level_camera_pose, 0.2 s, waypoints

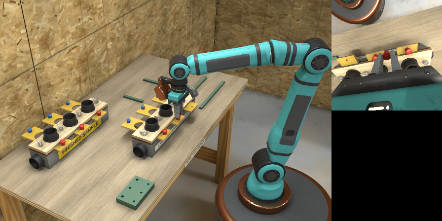R 51 1004 1475, 0 100 -1, -49 -1 -87, 21. Base. Camera 1157, 0 56 83, 100 1 0
R513751619500600499451499413021 B500500500

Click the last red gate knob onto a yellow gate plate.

R519751635500600500451500413000
